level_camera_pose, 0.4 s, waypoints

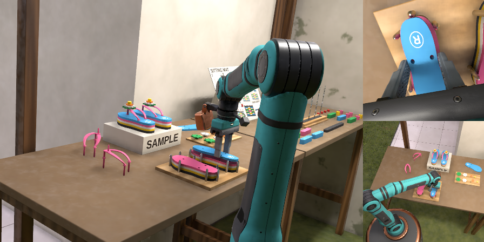R 191 461 1442, 1 100 0, -62 0 -78, 45. Camera 526, 3 25 97, 99 -11 0
R548615610501600500438500422045

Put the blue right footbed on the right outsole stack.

R548617610500600500438501422042
